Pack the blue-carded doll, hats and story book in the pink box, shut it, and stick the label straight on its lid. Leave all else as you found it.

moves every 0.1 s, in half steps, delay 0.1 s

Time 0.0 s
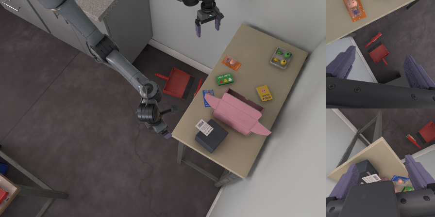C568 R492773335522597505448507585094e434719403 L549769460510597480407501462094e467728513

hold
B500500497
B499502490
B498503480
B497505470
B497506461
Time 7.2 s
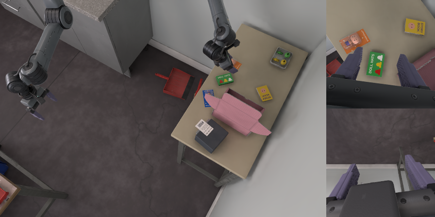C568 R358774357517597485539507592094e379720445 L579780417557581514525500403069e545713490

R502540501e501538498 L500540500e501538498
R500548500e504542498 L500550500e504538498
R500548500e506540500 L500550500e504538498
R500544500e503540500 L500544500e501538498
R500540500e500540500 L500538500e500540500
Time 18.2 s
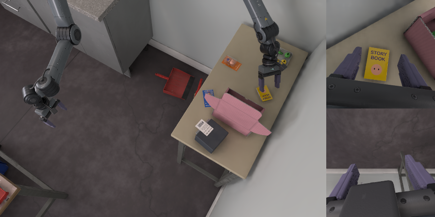C568 R358802357517597485539507592094e379748444 L627799392516576438403500475072e575702483

hold
L500520500
L501540498
R497500500 L500552497
L500556497
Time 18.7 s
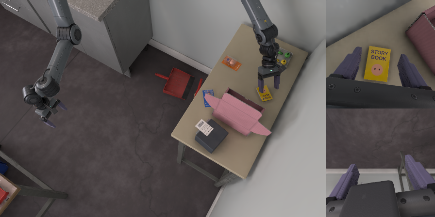C568 R358802358517597486539507592094e379748444 L627806392516576438403500475072e572708479

L500550497
L501538496
L501520498
hold
L502500501
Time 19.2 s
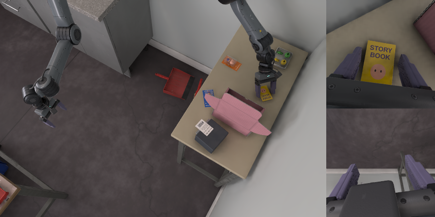C568 R358802358517597486539507592094e379748445 L627814391516576438403500475072e567715472

L502500501501500498496
hold
hold
L500500500
L500500500500500500496
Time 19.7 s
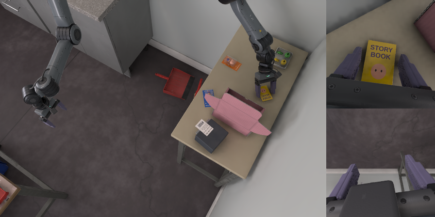C568 R358802358517597486539507592094e379748444 L627814391517577438403501475068e567715473

hold
L500500500500500500496
hold
L500500500500500500496
hold
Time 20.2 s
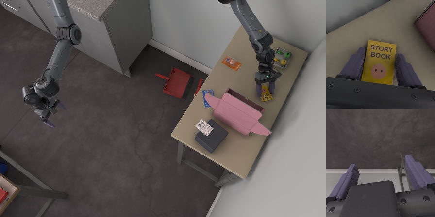C568 R358802358517597486539507592094e379748444 L627814391517577438403501475058e567715473

L500500500500500500496
hold
L500500500500500500496
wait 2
L500472500
L501440498
L504412501
L497402497499498502500
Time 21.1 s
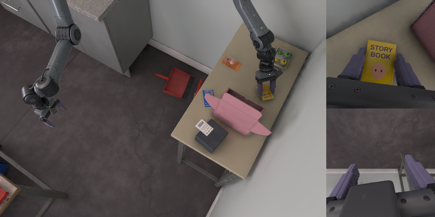C568 R358802358517597486539507592094e379748444 L628803391517577438403501475057e573706481

L477410483499488502500
L458432466500476500500
L437464451502466501500
L423490442499460502500
L417500440500456500500
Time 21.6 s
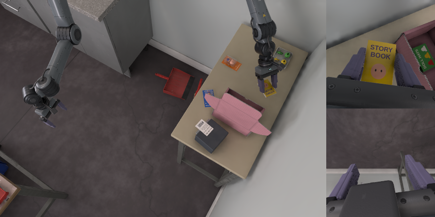C568 R358802358517597486539507592094e379748444 L617788383529577443411500455057e577696484

L419500441500456500500
L422498441500456500500
L423500445500458500500
L434500454501466498500
L452500467501474498500
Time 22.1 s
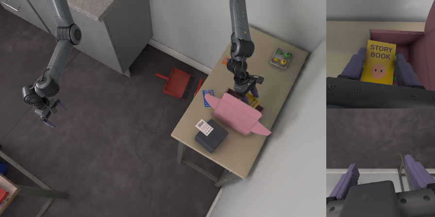C568 R358802357517598486539507592094e379748445 L593788367550577460437500422057e568712470

L476500482500486500500
hold
hold
hold
L503518497
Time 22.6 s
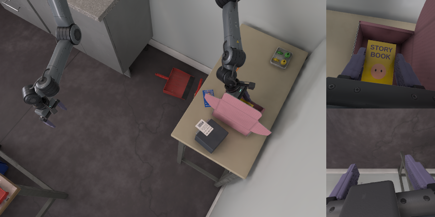C568 R358802358517597486539507592094e379748445 L590788364552577463443500418057e565715467

L505540494
L506560492
L506570490
L505566488498502499500
L503554490
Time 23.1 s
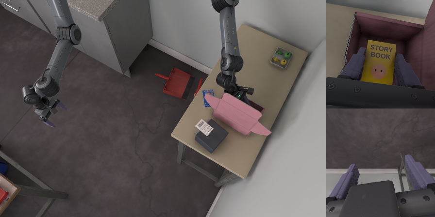C568 R358802358517598486539507592094e379748445 L592802362552577463442500418057e560720462

L502540494
L500526497500500500511
L498512499
L500504500
hold
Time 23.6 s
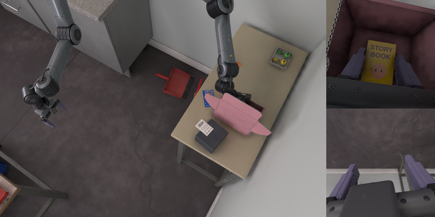C568 R358802358517598486539507592094e379748444 L592810361552577463442500419058e556722459

hold
hold
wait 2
L496472507
L494442513
L493418520
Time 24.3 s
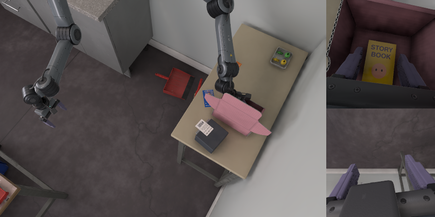C568 R358802358517597486539507592094e379748444 L591804363553576463442500419068e560720462

L486408525500502500496
L463422537502520501500e543462560
L437448546503538503500
L418476556505548504500
L408492558505552504500
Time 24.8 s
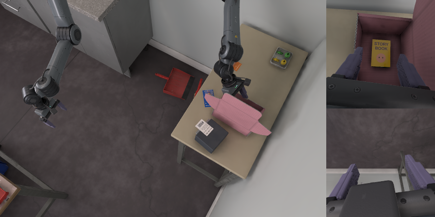C568 R358802358517597486539507592094e379748444 L579786374542578453424500435064e572708478

L402498559505552504496
L401504560505552504500
L409522557503552503500
L423540550503552503500
L451550529503542503500
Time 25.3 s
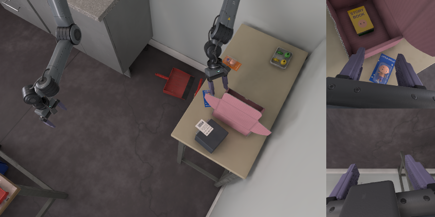C568 R358802358517597486539507592094e379748444 L555790389514580442403501478060e578695488

L478552510502530501500
L494534500502518501500
hold
hold
hold
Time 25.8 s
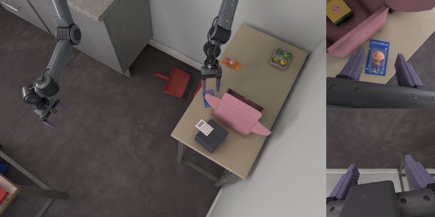C568 R358802358517597486539507592094e379748444 L552797390504581441400500492060e577698488

L500520500
L501542498
L500554497
L501552496
L501546496
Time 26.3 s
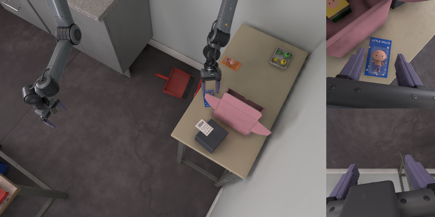C568 R358802358517597486539507592094e379748445 L552808389504581441400500492060e574706487

L501538498
L501520498
L500506500
hold
L500500500500500500496
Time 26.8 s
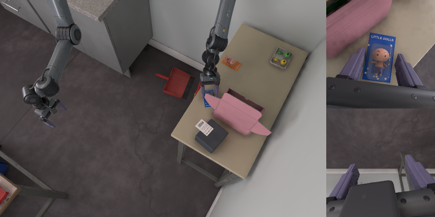C568 R358802358517597486539507592094e379748444 L552813389504581441400500492060e572710487

L500500500
hold
hold
hold
L500500500500500500496
hold
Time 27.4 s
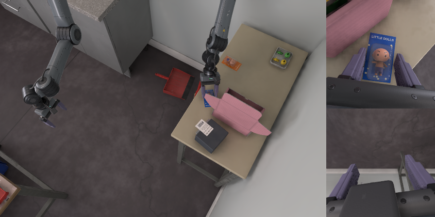C568 R358802358517597486539507592094e379748444 L552813389504581441400500492052e572710487

L500500500500500500496
hold
L500500500500500500496
hold
L500500500500500500496
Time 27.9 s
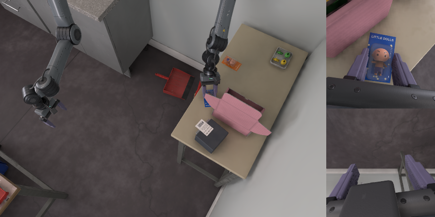C568 R358802358517597486539507592094e379748444 L552813389504581441400500492045e572710487

hold
L500500500500500500496
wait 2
L496474505
L492444506
L491420508
L489408507500498500500
L507412495500486500500
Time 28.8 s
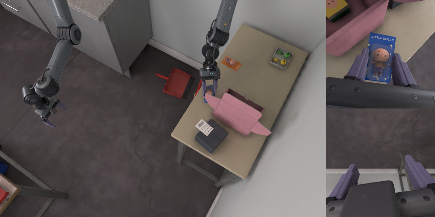C568 R358802358517597486539507592094e379748444 L550797391505581441400500491045e577698488

L532428478500472500500
L560458457500458500500
L581484443500448500500
L586496439500446500500
L589498442501444498500
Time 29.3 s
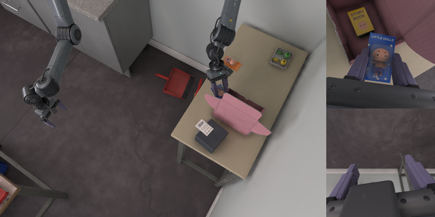C568 R358802358517598486539507592094e379748445 L570787378530581449414500449045e575701483

L589498442501444498500
L584500445500446500500
L567500455500454500500
L549500468501468498500
L527500484501482498500
